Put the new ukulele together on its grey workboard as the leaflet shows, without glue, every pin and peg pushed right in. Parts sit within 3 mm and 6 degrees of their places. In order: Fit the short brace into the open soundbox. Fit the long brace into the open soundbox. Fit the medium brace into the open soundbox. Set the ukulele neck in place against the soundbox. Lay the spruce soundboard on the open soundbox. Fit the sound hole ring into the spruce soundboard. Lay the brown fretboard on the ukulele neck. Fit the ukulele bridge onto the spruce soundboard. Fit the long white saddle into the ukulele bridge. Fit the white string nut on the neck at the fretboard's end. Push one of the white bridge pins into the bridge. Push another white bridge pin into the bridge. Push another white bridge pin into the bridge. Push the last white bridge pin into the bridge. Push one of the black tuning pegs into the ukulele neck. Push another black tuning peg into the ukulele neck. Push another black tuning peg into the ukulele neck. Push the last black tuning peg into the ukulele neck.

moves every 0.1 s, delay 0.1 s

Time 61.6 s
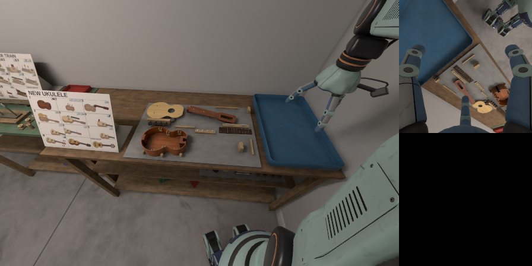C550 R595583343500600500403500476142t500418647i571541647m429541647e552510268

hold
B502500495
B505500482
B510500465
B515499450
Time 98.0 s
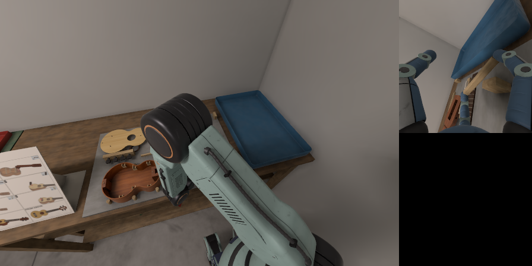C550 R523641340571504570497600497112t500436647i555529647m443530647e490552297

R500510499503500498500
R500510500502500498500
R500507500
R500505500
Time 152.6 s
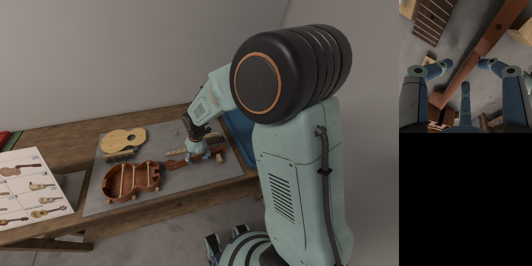C550 R496655343500600500533500406051t500466647i529517646m471517647e526525295

R499497505
R498497506
R498497508
R498497508
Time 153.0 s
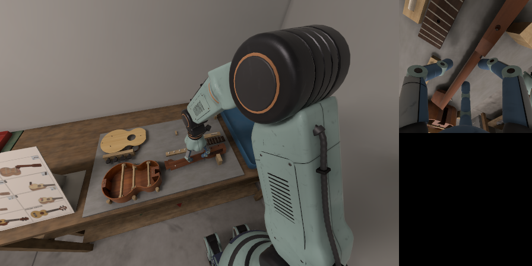C550 R496654346500600500533500406052t500466647i529517646m471518647e526525295

R498498508m499499500
R498498508
R498498508
R498498508500501500500
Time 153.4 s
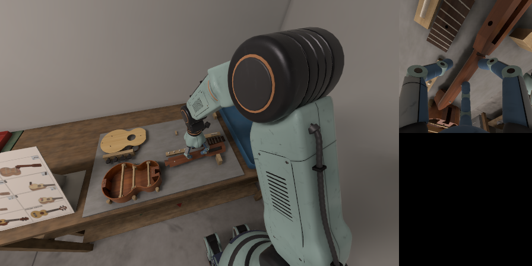C550 R495653349500600500533500406052t500466647i529517646m470517647e526526297

R498499508
R498500509
R498500509500501500500
R498501508
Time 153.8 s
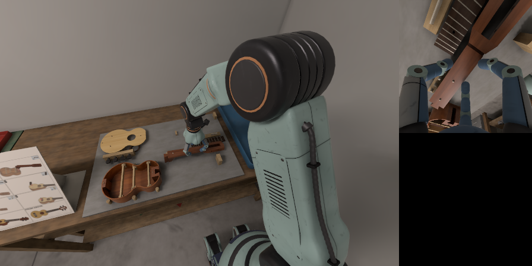C550 R494652353500600500532500405052t500466647i529517646m470518647e525528299

hold
Rm501499500
R500501501
hold
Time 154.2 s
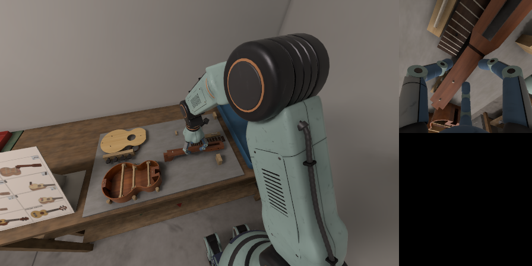C550 R494652354500600500532500405053t500466647i529518646m470518647e525528299

Rt500494500i506502501m495501500
R500501498t500492500i510503500m492502499
R501501496i511504500m492502499
R502500495i506503500m493502499
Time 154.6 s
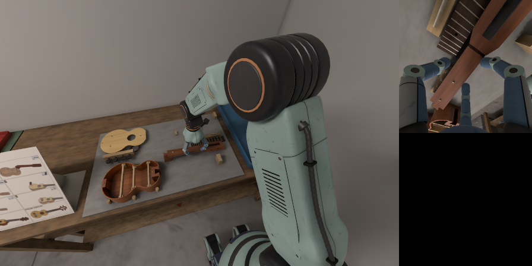C550 R494653353500600500532500405067t500459647i537520647m464520646e525528299

R502499494i500501500m497501500
R501499494m501500500
R501499494500501500500
R499495495500503500500
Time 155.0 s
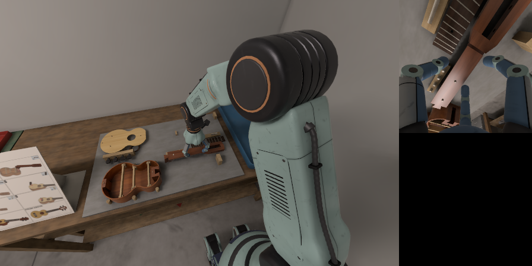C550 R495652350500600500531500405070t500458647i537521647m462521646e526527297

R497491496500505500500
R498493497500504500500
hold
R500500500
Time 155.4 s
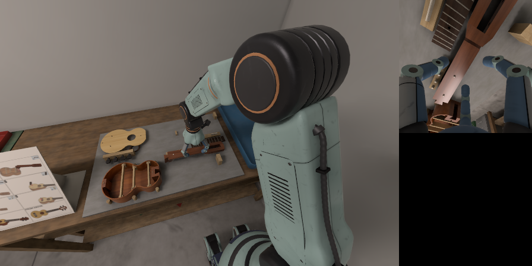C550 R494649349500600500526500403069t500458647i537521647m463521646e526525295

hold
hold
R498500500 B500499500
R496500499 B500497500
R495500499 B500494500
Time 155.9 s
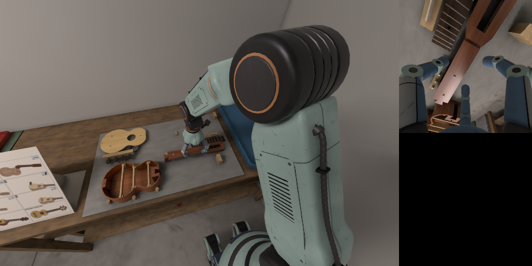C550 R494649349500600500526500403069t500458647i537521647m463521646e526525295

R493500498 B500492500
R491500498 B500490499
R489500497 B500489499
R487500496 B500487499
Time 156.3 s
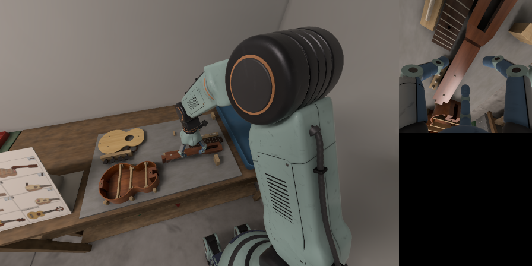C550 R490650349500600500526500404069t500458647i537521647m463521646e524526295

R486500496 B500486500
R486499496 B500485500
R485499496 B500485499
R485500496 B500485499
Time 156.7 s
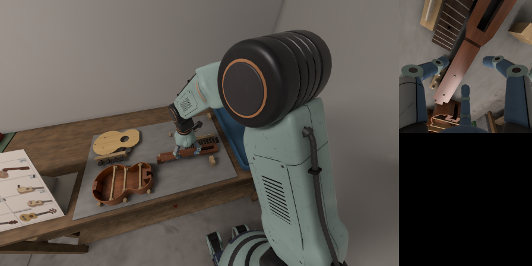C550 R483649347500600500526500403069t500458647i537521647m463521646e522527295

R485501496 B500485499
R486500496 B500486500
R487500496500499500500 B500487500
R488500497 B500488499
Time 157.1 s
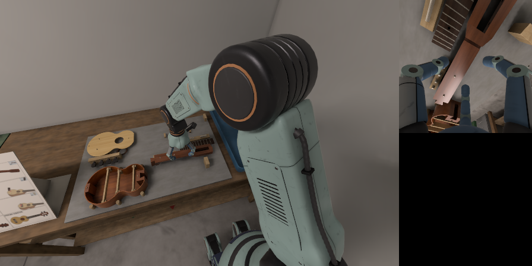C550 R477649345500600500527500404069t500458647i537521647m463521646e519528295

R489500497 B500489499
R491500498 B500491500
R493500498 B500493500
R495500498 B500495500
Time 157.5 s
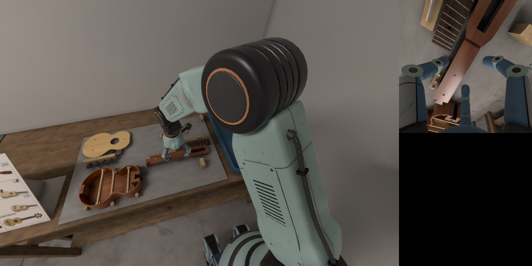C550 R473649344500600500527500404069t500458647i537521647m463521646e516529294

R497500499
hold
hold
hold
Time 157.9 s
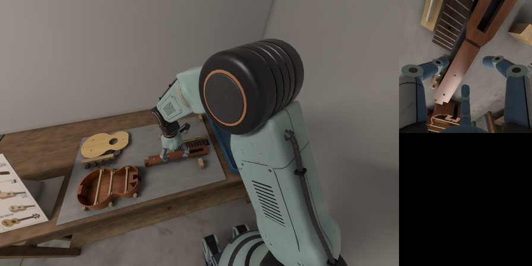C550 R472649344500600500527500404069t500458647i537521647m463521646e516529294

hold
R501500500499499503500
R501500500498499506500
R501499501497499507500
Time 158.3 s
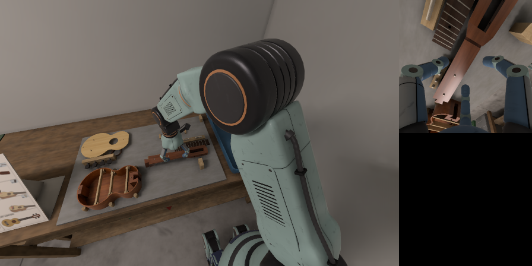C550 R472649343497600499528500404069t500458647i537521647m463521646e517528295

R500499501497499506500
R500500500
R500500500500500501500
hold
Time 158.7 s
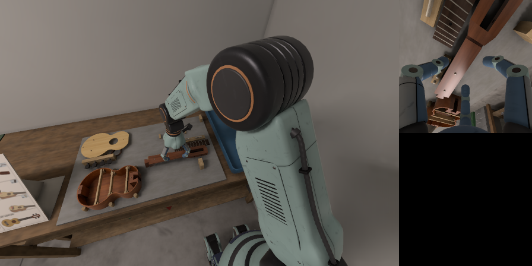C550 R472649343491600496529499404069t500458647i537521647m463521646e518528295

hold
R501509500
R501518500500500501500
R500518500
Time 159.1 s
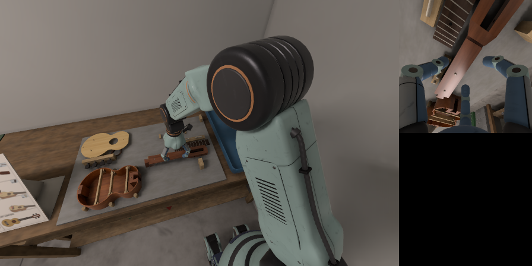C550 R472652344490599496529499404069t500458647i537521647m463521646e518530297

R500513501
R500507500
hold
hold
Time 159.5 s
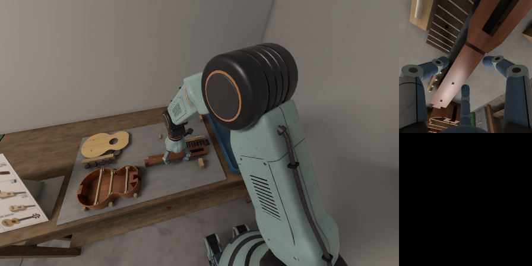C550 R472657343490599496529499404069t500458647i537521647m463521646e517531298

Rt500506500i495497500m505497501
Rt500512500i489494500m510494501
Rt500513500m510494500
Rt500513500i489494500m511494500
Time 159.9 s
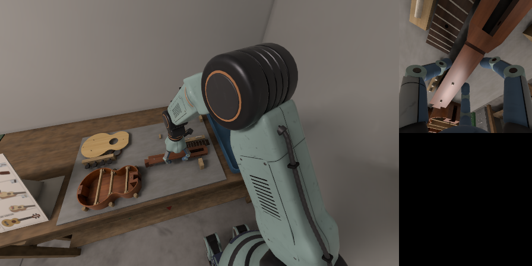C550 R472657343490599496529499404052t500467647i529517647m470518647e517531298

Rt500503499i499499499m506496499
Rt500506497i496496498m504495498
Rt500510496i493493496m507492496
Rt500513495i490491495m508491495
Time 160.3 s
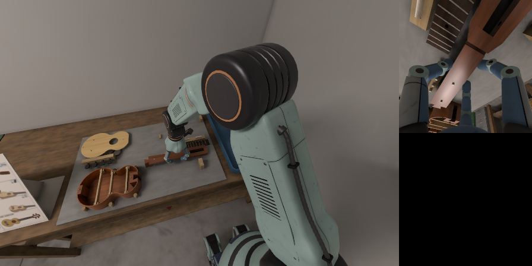C550 R472657343490599496529499404048t500467647i526517646m474517647e517531298

R500499500i492491496m507491496
R500494500t500512496i495492498m505491497
R500490500i497492498m504491498
R500489500i497491498m503491498
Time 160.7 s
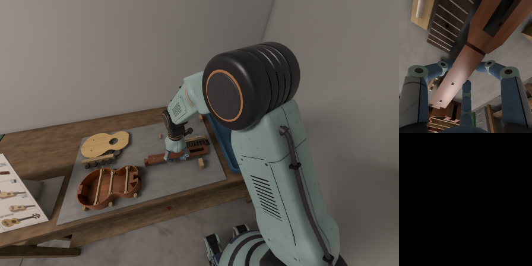C550 R472655343490599496529499404043t500467647i523516645m477516645e517530297

R500489500
R500492500
Rt500513496i498491498m502490498
hold
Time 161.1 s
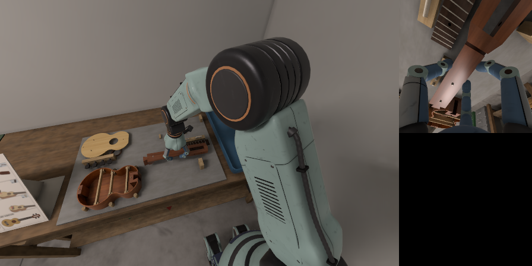C550 R472652343490599496529499404044t500467647i523516645m477516645e518529296

hold
R500491500i499490498m502491498
R499481498501501500500
R496474492501501499500i500490499m501490499
R493474485502501497500
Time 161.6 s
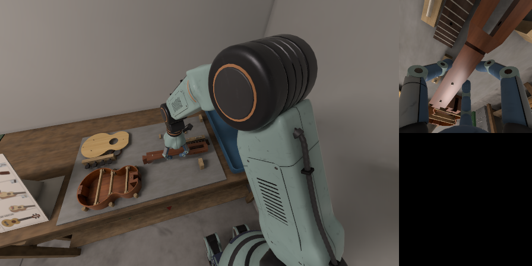C550 R471646343490599497528500404044t500466647i523515645m477516645e520525292

R489481479503501495500
R487488474503502495500
R488494476503502496500
R490497482502501497500
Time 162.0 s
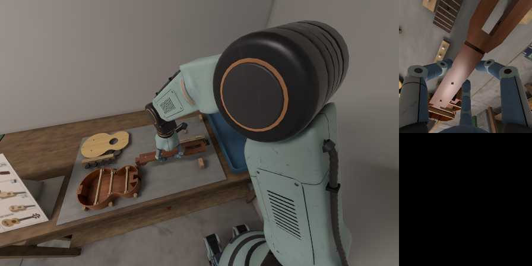C550 R467639335496600501526502404044t500466647i524514645m477515646e520522286

R494499490501501498500
hold
hold
R501500500
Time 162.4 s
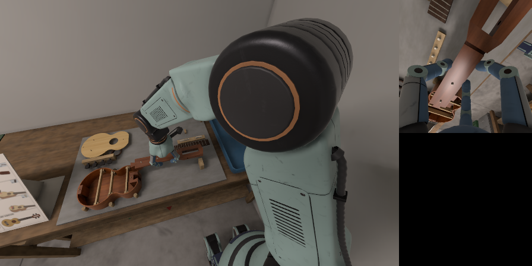C550 R465638330499600504525504403044t500466647i524514645m477515646e519521284

R501500498
R502500491499500500500
R503500484498500500500
R503502484498500500500
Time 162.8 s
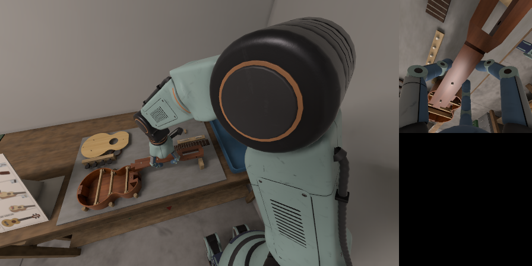C550 R465639328499600503525503403044t500466647i524514645m477515646e519521283

R503505486498500500500
R502506492
R501506497
R500505500
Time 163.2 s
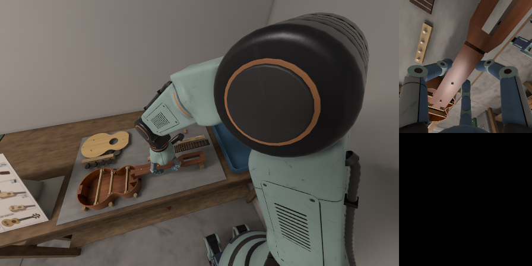C550 R466641322499600500525501403044t500466647i523514645m477515646e519520282

R499503501
R500501500
R500500500
R500500500
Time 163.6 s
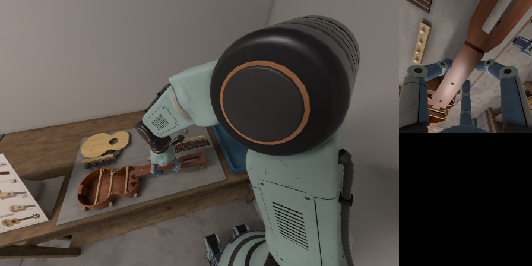C550 R466642322499600500525501403044t500466647i524514646m477515646e519521282

hold
R500501500
R500506500
R500511500
R499515500
R499517500
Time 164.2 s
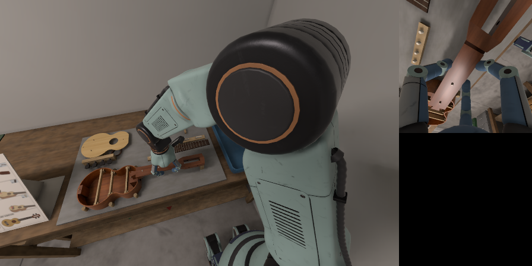C550 R466645322499600500525500403044t500466647i524514646m477515646e517522283

R500514500
R500510500
R500505500
hold
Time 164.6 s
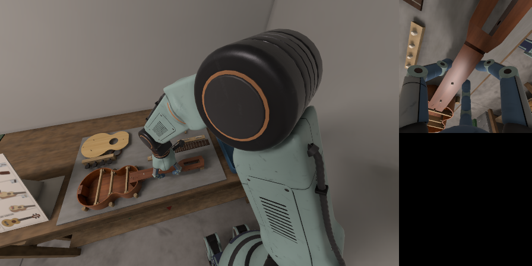C550 R466651322499600500525500403044t500466647i524514645m477515646e515524286

hold
Rt500508498i499496499m500496499
Rt500501500i499500500m501500500
Rt500498500i502501500m498501500
Rt500496500i504502500m496502500
Rt500492499i511505500m488505500
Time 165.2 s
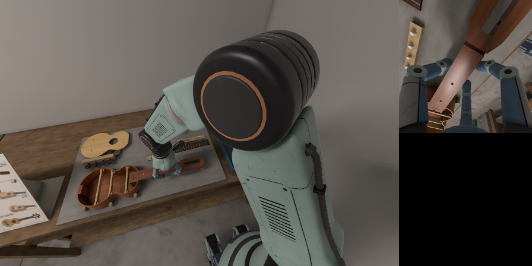C550 R466651322499600500525501403048t500463647i525516645m475517646e514524286

Ri511505501m488505501
Rt500498500m492503501
Rt500501500
hold
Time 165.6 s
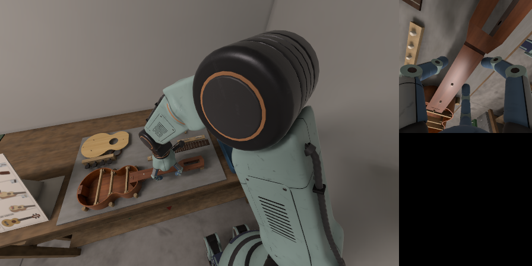C550 R466651322499600500525501403067t500458647i535521646m465521647e514524286

hold
R500496500
R500489500
R500483499
R501480499
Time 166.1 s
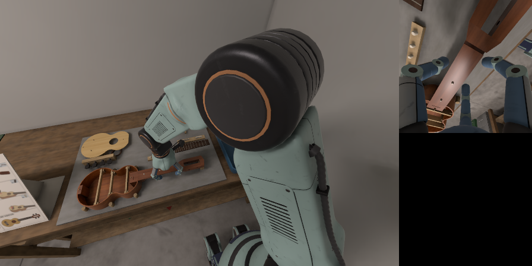C550 R466649322499600500525501403067t500459647i535521646m465521647e515523285

R500484500
hold
R500499500
hold
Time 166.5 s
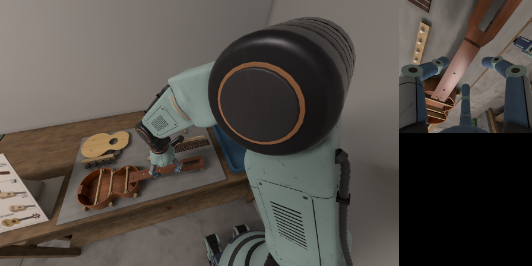C550 R466643322499600500525501403067t500459647i535521646m465521647e518521282

hold
B500501500
B500504500
B500509500
B500513500
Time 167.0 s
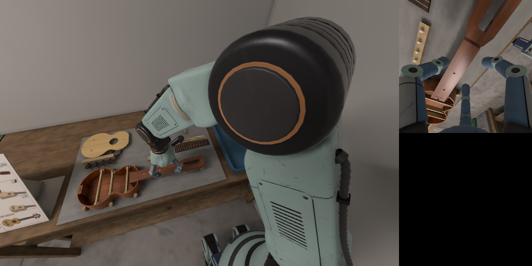C550 R466643322499600500525501403067t500459647i535521646m465521647e518521282

B500517500
B500521500
B500525500
B500528500
